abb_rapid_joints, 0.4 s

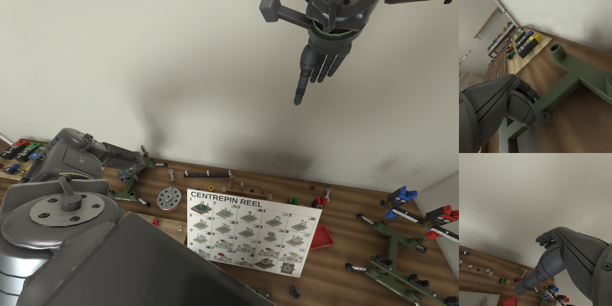R joints 145 7 -114 96 -73 68 -99, 472 59 1409, 0 0 -100, 100 0 0, 81, tips 13 -10 103, 18 89 104, 3 90 105, -11 90 102, -24 88 86. L joints 50 67 -117 56 63 -43 134, 285 673 854, 0 0 -100, 33 -94 0, 22, tips 17 -17 105, 16 -52 105, 3 -52 104, -9 -36 47, -18 -36 42. Torso joints 921. Base. Head 28 50. Camera 122 39 1586, 56 30 -77, 47 -88 0
T_ROB_R: MoveAbsJ [145.2,7.2,-113.8,95.6,-72.7,67.8,-98.7], vmax, fine, tool0;
T_ROB_R: g_MoveTo 80.6;
T_ROB_R: Set_thumb [12.5,-10.4,103.3];
T_ROB_R: Set_index [17.8,89.0,104.3];
T_ROB_R: Set_middle [3.3,89.6,105.3];
T_ROB_R: Set_ring [-10.6,89.9,102.2];
T_ROB_R: Set_little [-23.7,87.8,85.8];
T_ROB_L: MoveAbsJ [49.9,66.9,-117.3,56.1,62.7,-42.6,134.3], vmax, fine, tool0;
T_ROB_L: g_MoveTo 22.3;
T_ROB_L: Set_thumb [16.5,-17.3,105.0];
T_ROB_L: Set_index [16.2,-52.4,105.1];
T_ROB_L: Set_middle [2.8,-52.0,104.2];
T_ROB_L: Set_ring [-8.9,-35.6,46.6];
T_ROB_L: Set_little [-18.2,-35.6,42.3];
Set_torso [920.8];
Set_base [0.0,0.0,0.0];
Set_head [28.3,50.0];

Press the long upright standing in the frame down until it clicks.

T_ROB_R: MoveAbsJ [145.2,7.2,-113.8,95.7,-72.8,67.8,-98.7], vmax, fine, tool0;
T_ROB_L: MoveAbsJ [53.1,71.0,-117.0,61.9,59.8,-45.3,134.4], vmax, fine, tool0;
T_ROB_L: g_MoveTo 40.8;
T_ROB_L: Set_thumb [12.6,-9.2,104.4];
T_ROB_L: Set_index [17.5,-64.5,105.1];
T_ROB_L: Set_middle [3.6,-64.5,105.3];
T_ROB_L: Set_ring [-8.9,-34.6,49.6];
T_ROB_L: Set_little [-18.2,-34.6,44.3];
